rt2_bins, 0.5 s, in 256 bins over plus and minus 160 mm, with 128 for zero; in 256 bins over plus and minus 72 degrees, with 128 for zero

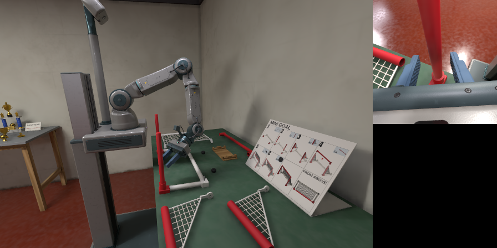R 254 -284 143, -77 -43 -48, -49 87 0, 48. Base. Camera 224 -984 492, 19 95 -24, 98 -20 -4

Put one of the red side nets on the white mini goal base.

0 144 137 143 128 128 128 143 128 128 128
